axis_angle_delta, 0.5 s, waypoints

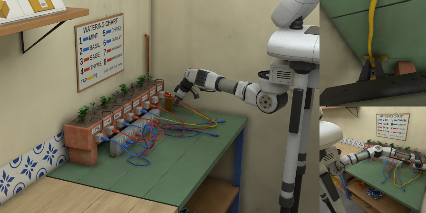R 867 -478 47, 47 -22 -85, -1 97 -25, 13. Base. Camera -127 1947 928, 39 -86 -33, -91 -41 1

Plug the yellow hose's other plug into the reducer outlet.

position: 0.0 0.0 0.1; rotation: 0.11 -0.31 0.95 0.2; gripper: 2.8
base: 0.0 0.0 0.0
